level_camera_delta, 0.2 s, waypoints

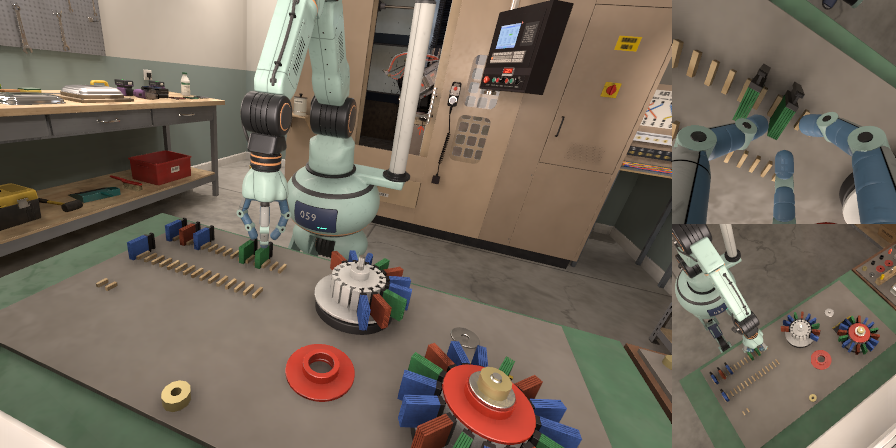R -118 328 647, 0 100 1, 94 0 -33, 32, tips 0 -24 147, 21 12 147, -21 12 147. Base. Camera 1208, 5 40 92, 99 -11 0

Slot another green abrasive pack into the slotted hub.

R501521499500500500490t500505500i496498500m505497500 B500500500
